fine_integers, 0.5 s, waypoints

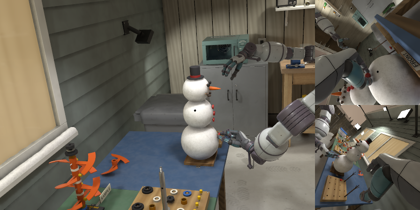R 718 -344 356, 46 32 -83, 33 80 49, 78, tips 21 9 153, 30 107 154, 6 107 154. L 726 118 129, 97 4 24, 0 98 -18, 7, tips 21 -39 153, 23 -77 155, 9 -56 79. Base. Camera 484 1828 914, 31 -90 -32, -95 -30 -10
71830,-34386,35605,6252,26075,6152,7809,2094,864,15290,3016,10716,15443,582,10709,15438,72624,11786,12928,-1470,13257,-1197,740,2120,-3862,15336,2346,-7702,15495,902,-5582,7885,0,0,0

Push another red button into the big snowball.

71823,-34367,35589,6251,26073,6158,7803,2100,843,15289,3012,10716,15446,589,10648,15441,72738,11782,12921,-1478,13264,-1203,1184,2217,-3481,15352,2344,-7994,15513,902,-5595,7890,9,14,-1
